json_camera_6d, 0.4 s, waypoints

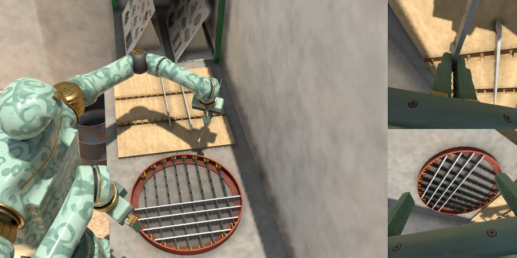R -185 213 972, 11 48 87, -80 -48 36, 110. L 58 -55 1514, 7 40 91, -96 -22 17, 5. Base. Camera 1176, 3 -68 -74
{"right": {"position": [-0.185, 0.213, 0.972], "rotation": [-0.591, 0.736, -0.331, -0.800, -0.480, 0.360], "gripper": 0.110}, "left": {"position": [0.058, -0.055, 1.514], "rotation": [-0.271, 0.890, -0.366, -0.960, -0.222, 0.171], "gripper": 0.005}, "base": [0.000, 0.000, 0.000]}

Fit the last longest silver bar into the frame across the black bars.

{"right": {"position": [-0.186, 0.213, 0.971], "rotation": [-0.591, 0.737, -0.329, -0.800, -0.480, 0.361], "gripper": 0.110}, "left": {"position": [0.005, 0.045, 1.420], "rotation": [-0.662, 0.715, -0.225, -0.720, -0.523, 0.456], "gripper": 0.000}, "base": [0.000, 0.000, 0.000]}
